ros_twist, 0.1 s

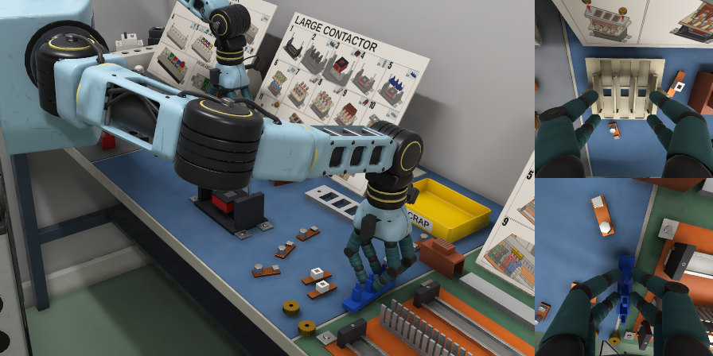R 493 -394 38, 0 0 -100, 50 -87 0, 11, tips 19 -9 131, 19 17 131, -19 14 132, -19 -12 132. L 433 204 70, 0 0 -100, 30 -95 0, 66, tips 19 41 131, 19 -41 131, -19 -41 131, -19 41 131. Base. Camera 9 -1178 681, 31 83 -47, 94 -34 3

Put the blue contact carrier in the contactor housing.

right_twist: {linear: {x: 0.003, y: 0.000, z: 0.014}, angular: {x: 0.00, y: 0.00, z: 0.00}}
right_gripper: {position: 0.000}
right_thumb: {thumb_x: 0.000, thumb_y: 0.099, thumb_z: -0.059}
right_index: {index_x: 0.000, index_y: -0.127, index_z: -0.089}
right_middle: {middle_x: 0.000, middle_y: -0.136, middle_z: -0.100}
right_ring: {ring_x: 0.000, ring_y: 0.140, ring_z: -0.108}
left_twist: {linear: {x: 0.000, y: 0.000, z: 0.000}, angular: {x: 0.00, y: 0.00, z: 0.00}}
left_gripper: {position: 0.067}
left_thumb: {thumb_x: 0.000, thumb_y: 0.000, thumb_z: 0.000}
left_index: {index_x: 0.000, index_y: 0.000, index_z: 0.000}
left_middle: {middle_x: 0.000, middle_y: 0.000, middle_z: 0.000}
left_ring: {ring_x: 0.000, ring_y: 0.000, ring_z: 0.000}
cmd_vel: {linear: {x: 0.000, y: 0.000}, angular: {z: 0.00}}
